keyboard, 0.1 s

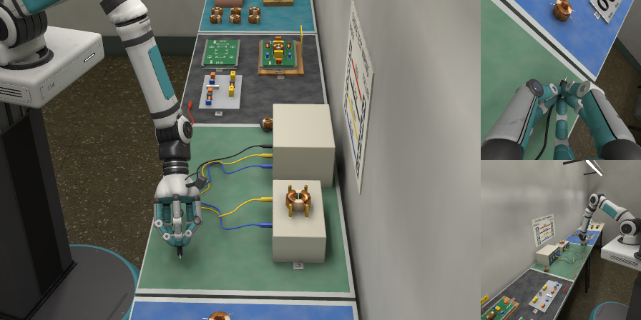R -151 973 1138, 6 71 -70, -97 22 14, 11, tips 0 -13 145, 11 -3 145, 8 11 145, -7 12 145, -12 -5 145. Base. Camera 1037, -1 55 83, 100 1 0

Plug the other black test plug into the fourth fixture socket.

> d7 r2 w2 q6 x2
